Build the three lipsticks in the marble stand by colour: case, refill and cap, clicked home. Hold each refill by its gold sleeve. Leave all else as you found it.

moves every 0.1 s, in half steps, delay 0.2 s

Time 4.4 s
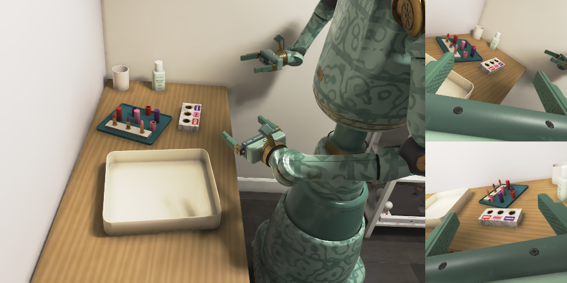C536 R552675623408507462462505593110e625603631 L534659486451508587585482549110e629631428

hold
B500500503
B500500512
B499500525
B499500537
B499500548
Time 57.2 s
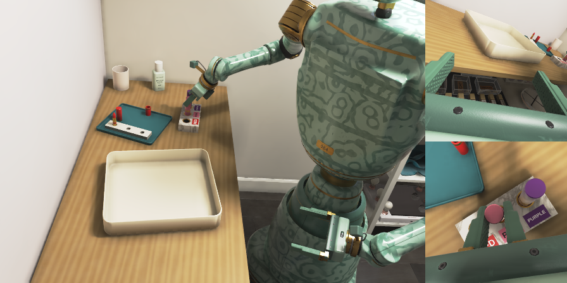C536 R494708592450584522539500592021e586645606 L574703434406507534532482593110e687668438

hold
R501518502498500494500
R501506502499500496511
R499502503
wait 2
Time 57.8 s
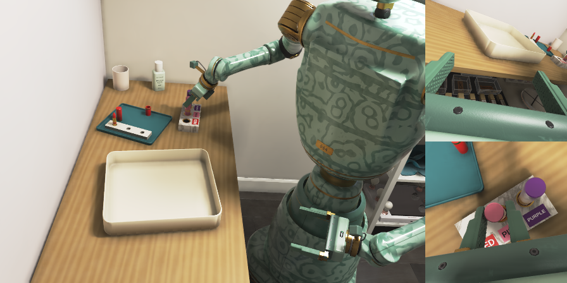C536 R494709592451584522539499592032e587645606 L573703434406508534532482593110e687668438

hold
hold
R500474500
R497450499
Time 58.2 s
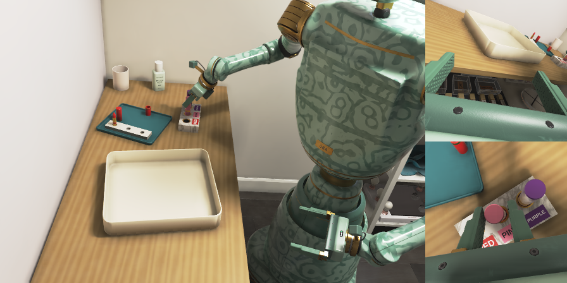C536 R494708592451585521539499592032e586645607 L573702434406508534532482593110e687668438

R479440502e482484514
R453446506
R425484506
R406524507
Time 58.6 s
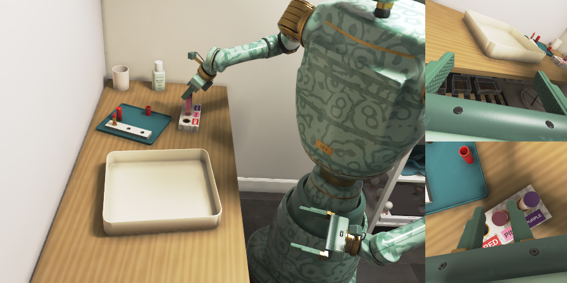C536 R491698592451585521539500592032e584642609 L573702434406507534532482593110e687668438

R398544508500502500500
R400548507e406518475
R404548508e415518469
R414548506e422514466
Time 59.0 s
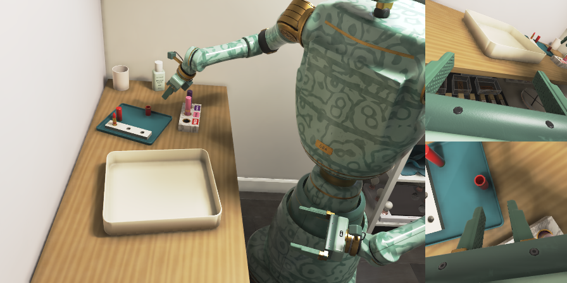C536 R471703594452585522540499592032e566643609 L573702434406508534532482593110e687668438

R441544504e443512471
R467534502e468512478
R487520501
hold
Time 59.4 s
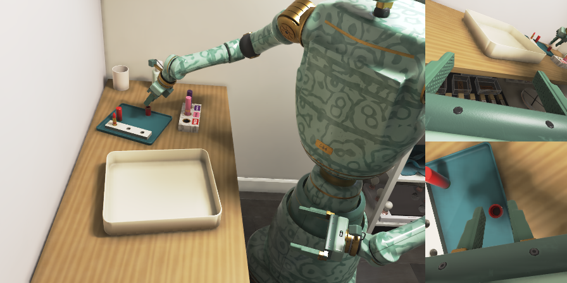C536 R455712596452585522541499591032e550646602 L573703434406508534532482593110e687668438

R502502499
hold
hold
hold
R500512500498500501500
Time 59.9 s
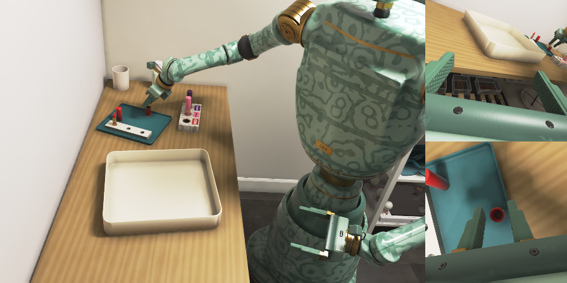C536 R454714596451585522540499592032e548647601 L573702434406508534532482593110e687668438

R499522498
R499524498
R499520498
hold
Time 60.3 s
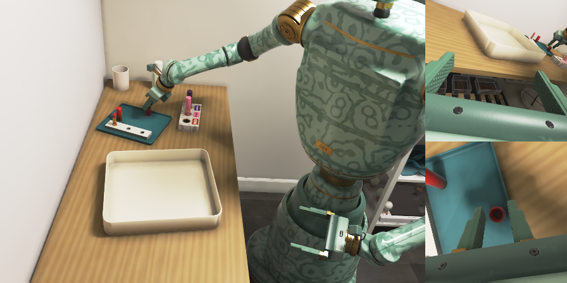C536 R454717595451585521540500591032e548648600 L573702434406508534532482593110e687668438

hold
hold
hold
R501500502500500500487
hold
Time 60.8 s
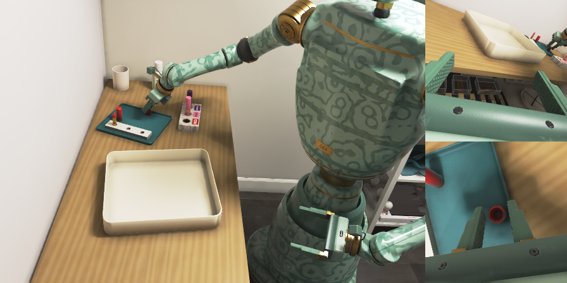C536 R454719595451585521540500592032e548649599 L573702434406508534532482593110e687668438

hold
hold
R502496499
R506476498500500500497
R517456493
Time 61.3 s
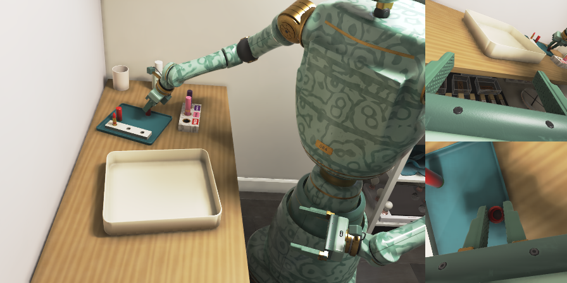C536 R454719595451585521540500592021e548649599 L573703434406508534532482593110e687668438

R548452481e543488526
R578458469500498500500e569496527
R597468464e583502521
R603476461500498500500e585504514
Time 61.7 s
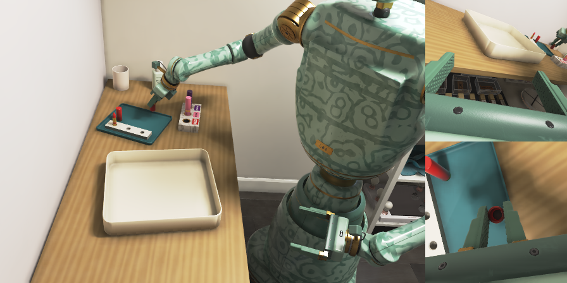C536 R461711592451585521540500592021e552647603 L573702434406508534532482593110e687668438

R603482461e585502507
R604484459500498500500e583500504
R600492460499498498500e583502497
R593502463499498498500
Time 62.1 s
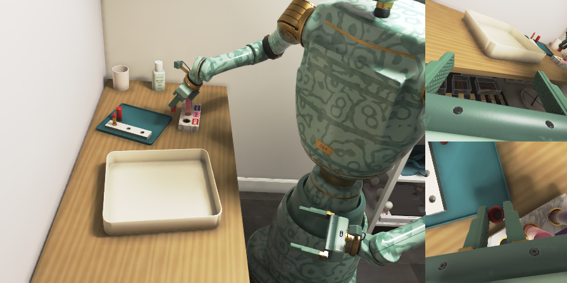C536 R482706584450584520538500592021e571647606 L573702434406508534532482593110e687668438

R565516474
R537526485
R515520494
hold
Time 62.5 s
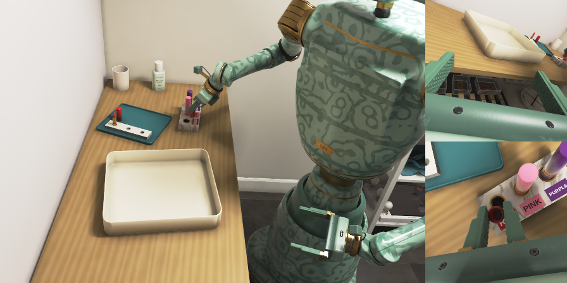C536 R499707577451585520537500593021e586647605 L573702434406508534532482593110e687668438

hold
hold
R481502507
R465504514
R465512514
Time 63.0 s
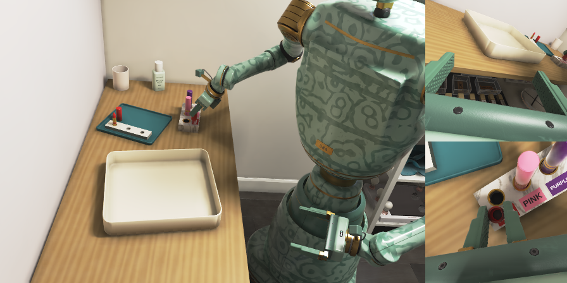C536 R500709577451585519537500593021e587648604 L573702434406508534532482593110e687668438

R476518510
R489522504
R496524501500498500500
R500526500
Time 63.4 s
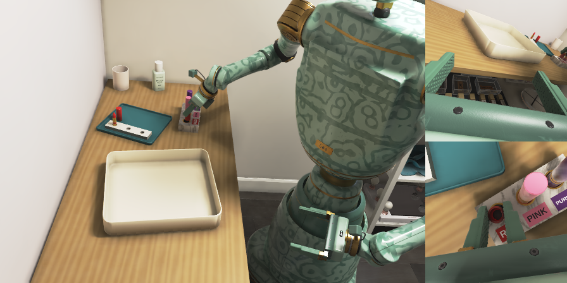C536 R494712579451585519537500593021e581649605 L573703434406508534532482593110e687668438

R500524500
R501514497
hold
hold
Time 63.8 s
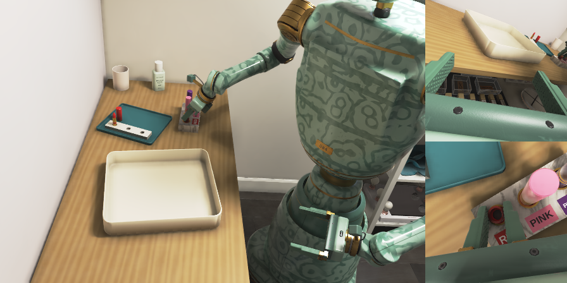C536 R493717580451585519537500593021e580650604 L573702434406508534532482593110e687668438

hold
R500500500
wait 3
R500500500500500500511
hold
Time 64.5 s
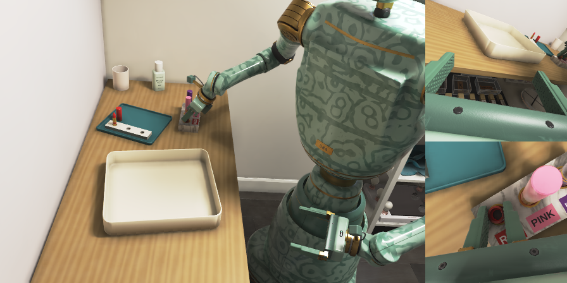C536 R493717579451585519537500593021e580650603 L573702434406508534532482593110e687668438

hold
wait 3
R500480500
R491460499
R461454494500498500500
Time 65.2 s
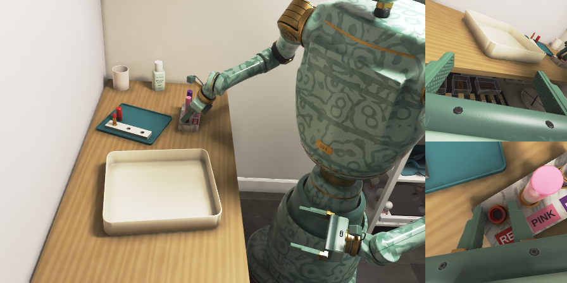C536 R493717579451585519537500593032e580650603 L573702434406508534532482593110e687668438

R428460487501496502500
R407474483500494500500e415506491
R398484482500494500500e409508482
R398490480501494502500
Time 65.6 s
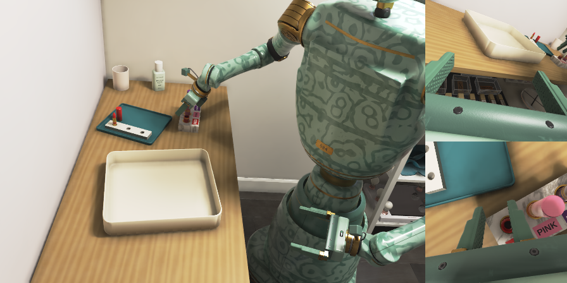C536 R485709578450585519535500594032e573648605 L573702434406508534532482593110e687668438

R398490480501494502497
R398490480500494500497
R398490480500494500500e415494465
R398492482498492501500e420498456
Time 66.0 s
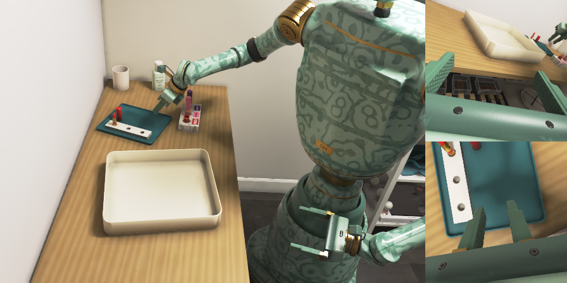C536 R463706574449584517531500595029e553649601 L573703434406508534532482593110e687668438

R399492480499492503500
R404494480501494502500
R414500483501494502500
R441510487
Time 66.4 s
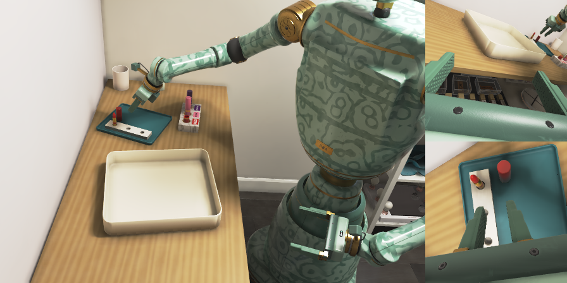C536 R441705571448584514527500596029e535648592 L573702434406508534532482593110e687668438

R466518490
R487514494500498500500
hold
R500500500
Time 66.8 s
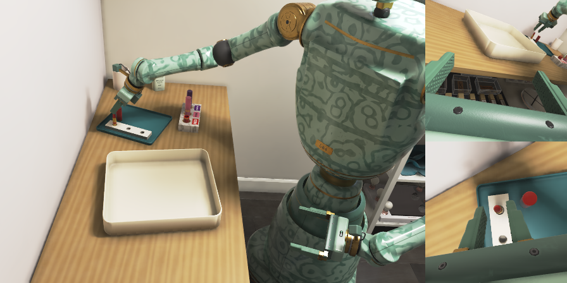C536 R427706568448584513525500597029e524647582 L573703434406508534532482593110e687668438

hold
hold
R503514501
R501530504
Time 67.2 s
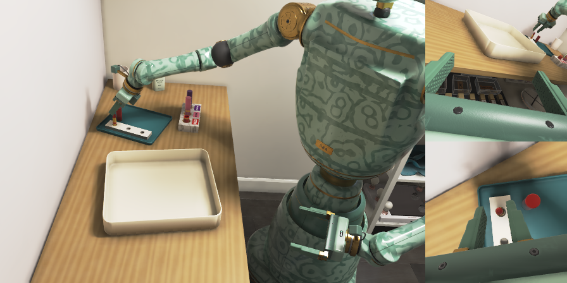C536 R426707568447584513524500597029e524648581 L573703434406508534532482593110e687668438

R501540502
R500542500
R502536499
R502528499
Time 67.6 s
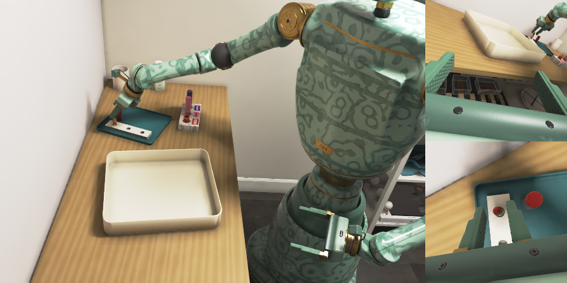C536 R427712569448584513524500597029e524649579 L573703434406508534532482593110e687668438

R502516499
hold
hold
R500498500
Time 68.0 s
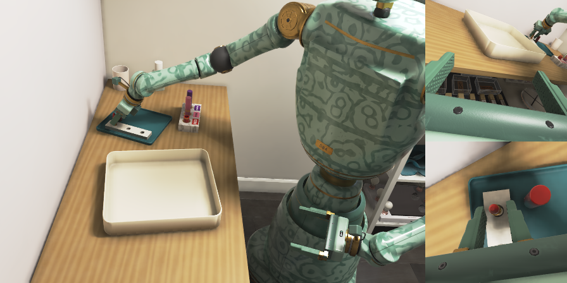C536 R427719569447584513524500597029e523650576 L573703434406508534532482593110e687668438

R500498500500500500481
hold
hold
R500500500500500500497
R500496500
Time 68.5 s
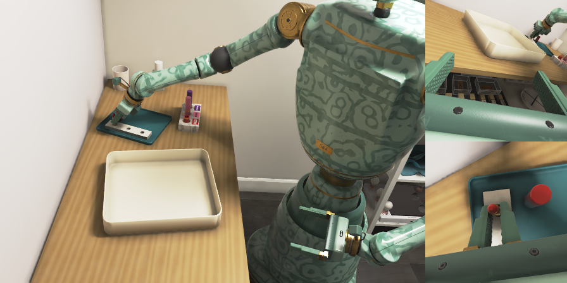C536 R427718569447584513524500597013e523651576 L573703434406508534532482593110e687668438

R500478500500500500497
R505458502
R530446505498502501500e530494548
R559446509498504501500
R584460512500504500500
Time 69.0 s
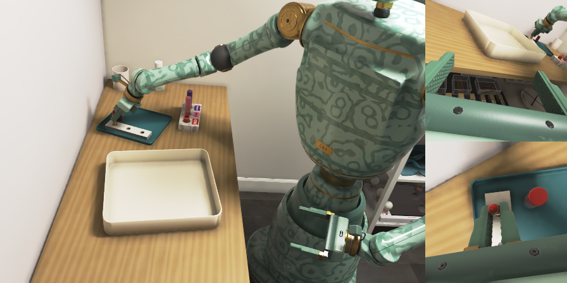C536 R427714569447584513524500597012e524649579 L573703434406508534532482593110e687668438

R598480513500504500500
R602488513500506500500e577500558
R602490513500506500500
R602490513500506500500
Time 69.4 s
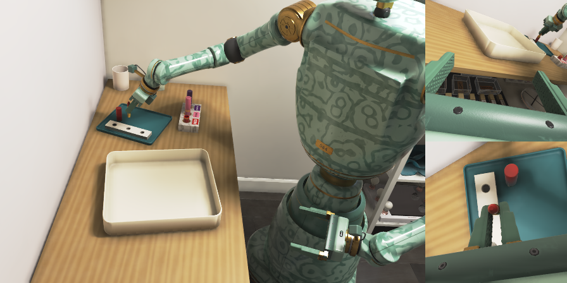C536 R443706570447584514526500596012e537647594 L573703434406508534532482593110e687668438

R602492513502506499500
R602492513502508499500e586502526
R602492513500508500500e590502520
R604492513499506498500e593496517
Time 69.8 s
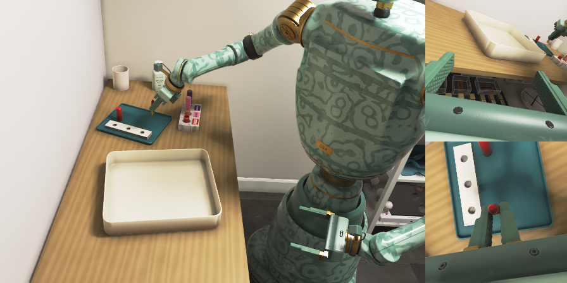C536 R465704572448584516530500595012e554647603 L573702434406508534532482593110e687668438

R602492513499506498500e593492513
R598494513500506500500
R586500511502504499500
R561510508502504499500
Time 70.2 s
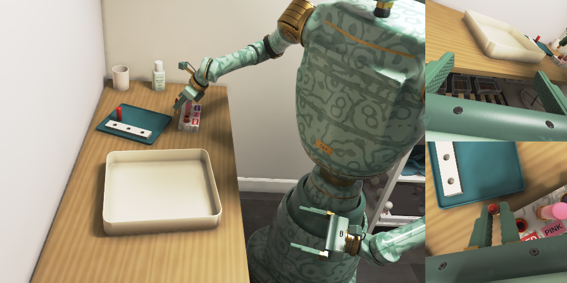C536 R487702575449584518534501594012e574646607 L573702434406508534532482593110e687668438

R536518505
R518514502
R506506500
hold
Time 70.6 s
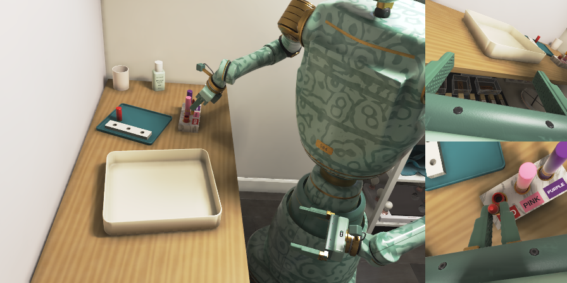C536 R500703576449584520537500593012e586644607 L573702434406508534532482593110e687668438

hold
R483502507
R467504513
R467510513
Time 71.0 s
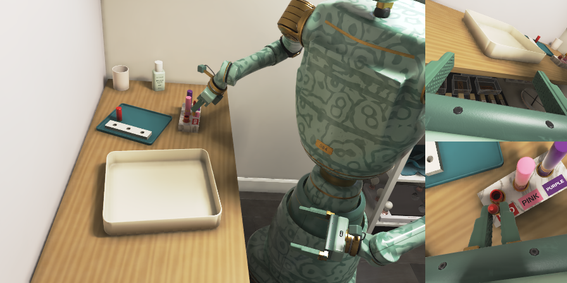C536 R501704576449584520537500593012e587644607 L573702434406508534532482593110e687668438

R476516510
R487520505
R496522501
R499524498e503512492
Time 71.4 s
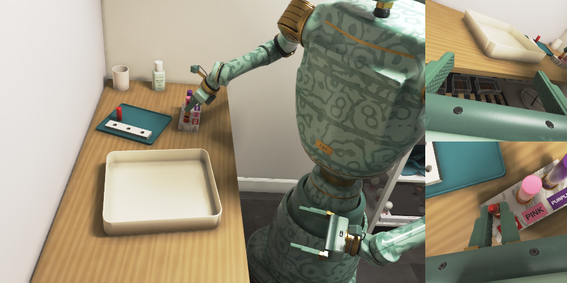C536 R495707579449584520537500593012e582645607 L573703434406508534532482593110e687668438

R500524500e503514490
R502522499499500498500
R502520499
R502526499497500497500
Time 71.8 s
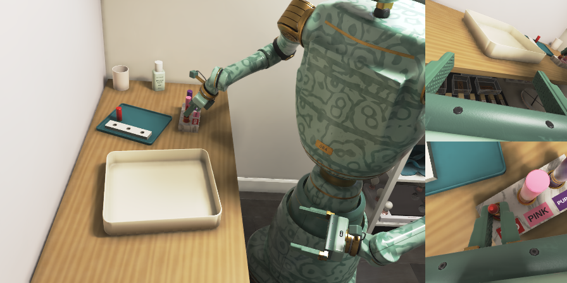C536 R494712579449584520537500593012e581647606 L573703434406508534532482593110e687668438

R502532499496500495500
R502532499
hold
hold
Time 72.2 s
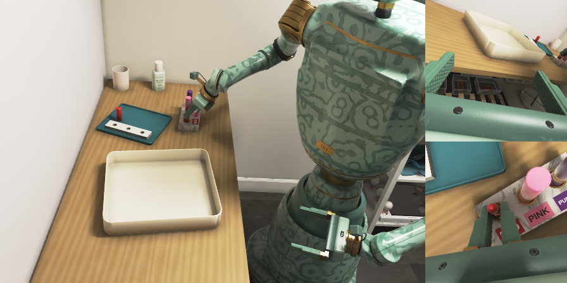C536 R494713579449583520537500593013e581648605 L573703434406507534532482593110e687668438

R502514499499500496500
R500504500499500498517
R500502500
hold
hold
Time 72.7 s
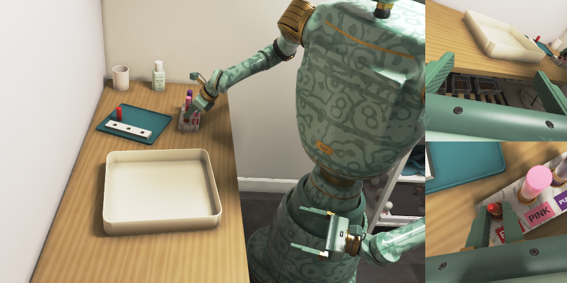C536 R494714579449584520537500593029e581648605 L573703434406508534532482593110e687669438

hold
hold
R502478499
R500454500
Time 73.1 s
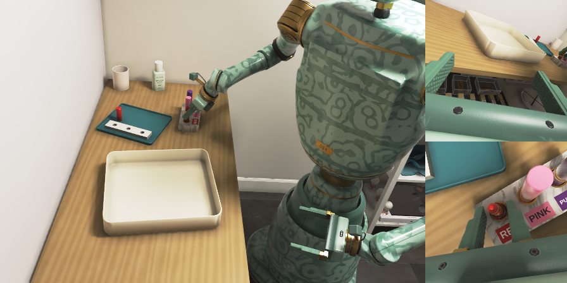C536 R494714579449584520537500593029e581648605 L573702434406508534532482593110e687668438

R494430500e499480513
R483420500
R451444502
R418478505500498500500
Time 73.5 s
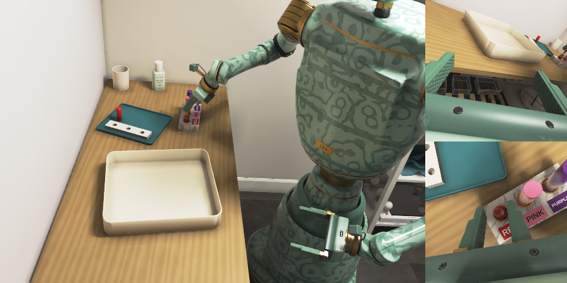C536 R493703579449584520537500593029e581645608 L573702434406508534532482593110e687668438

R399502506
R398510504500496500500
R400512503e415502482
R400514503500496500500e418502477
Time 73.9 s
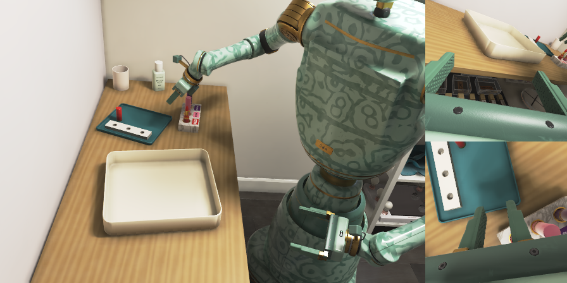C536 R476698580449584519536500593029e567643609 L573702434406508534532482593110e687668438

R398516504498496501500
R400516503498496501503
R400516503501496502500
R400516503501496502500e424502450
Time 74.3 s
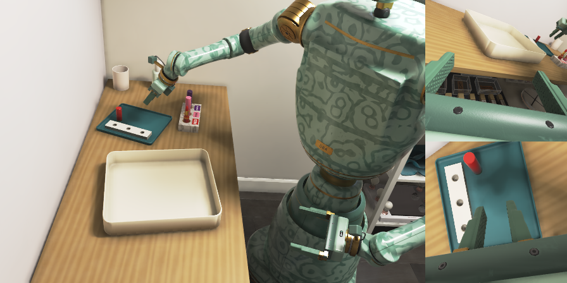C536 R454702581449584518533500594029e548643604 L573702434406508534532482593110e687668438

R406518503e432510441
R419520502500496500500e438512436
R444524499
R467524498
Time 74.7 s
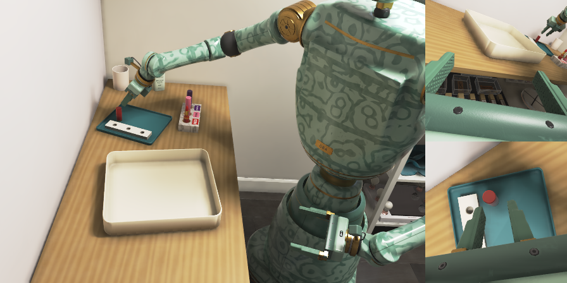C536 R433705582448584517531500595032e532643594 L573703434406508534532482593110e687668438

R488518498
hold
R501502497
hold
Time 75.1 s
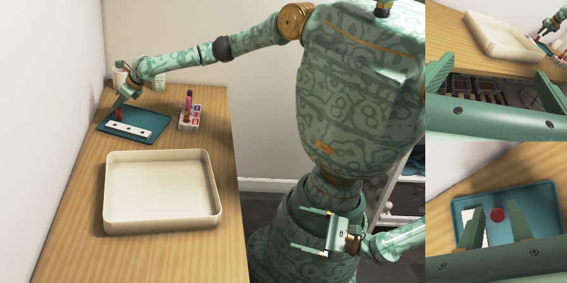C536 R427709582448584516530500595032e525644585 L573703434406508534532482593110e687668438

R500504500
R500520500
R501538497
R501544497
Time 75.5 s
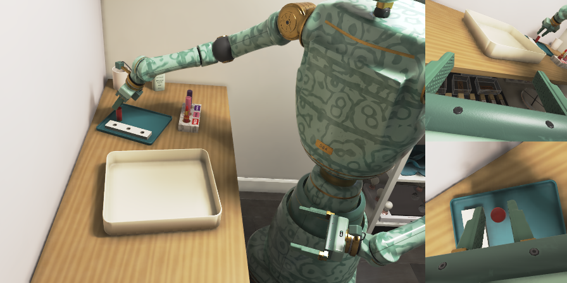C536 R427710582448584516530500595032e525645585 L573702434406508534532482593110e687668438

R500538500
R500522500
hold
R502500499
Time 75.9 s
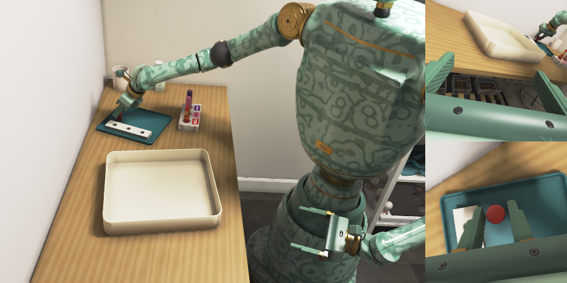C536 R427718582448584516530500595032e523647580 L573703434406508534532482593110e687668438

hold
R500500500500500500484
hold
hold
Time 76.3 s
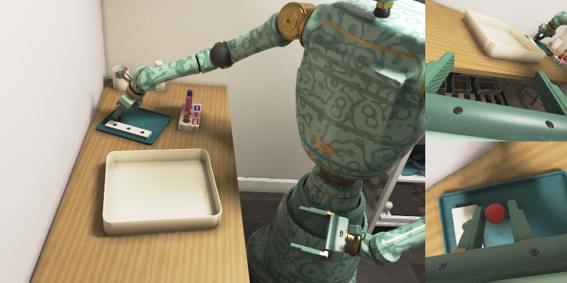C536 R427719582448584517530500595032e523648580 L573703434406508534532482593110e687668438

hold
R501494502
R503478501500500500495
R507456502
R529438502
